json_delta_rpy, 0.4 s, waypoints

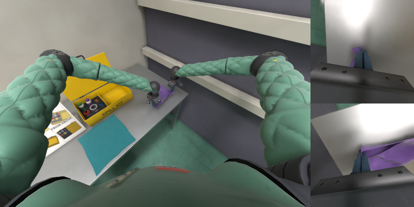R 827 -235 46, 0 0 -100, -64 77 0, 2. L 667 -47 44, 0 1 -100, 74 67 0, 2. Base. Head -5 52. Camera 142 -10 753, 61 -5 -79, -9 -100 0

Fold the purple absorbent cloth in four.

{"right": {"position": {"x": -18.7, "y": -16.3, "z": -17.8}, "rotation": {"roll": 0.0, "pitch": 0.1, "yaw": 0.1}}, "left": {"position": {"x": -19.1, "y": -16.0, "z": -17.0}, "rotation": {"roll": -0.5, "pitch": 0.1, "yaw": -1.3}, "grip": 0.05}}
